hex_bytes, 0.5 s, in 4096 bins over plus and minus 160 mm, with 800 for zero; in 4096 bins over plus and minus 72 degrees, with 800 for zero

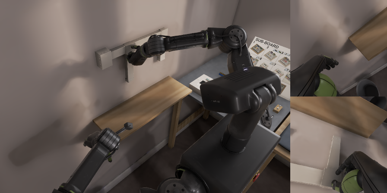R -55 528 904, -50 5 86, -20 97 -17, 6, tips 15 31 124, 15 61 126, 6 43 74, -10 41 66, -21 39 59. L -173 772 501, 0 100 0, 67 0 -74, 96, tips 15 12 123, 21 -106 124, 4 -106 125, -13 -107 122, -28 -104 102. Base. Camera 1769, 1 68 74, 100 -1 0

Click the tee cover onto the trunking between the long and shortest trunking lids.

84A7E985D800800800F38802815807802827807800800800800800800800800800800800800800800800000800800800800800800800800800800800800800800800800800800
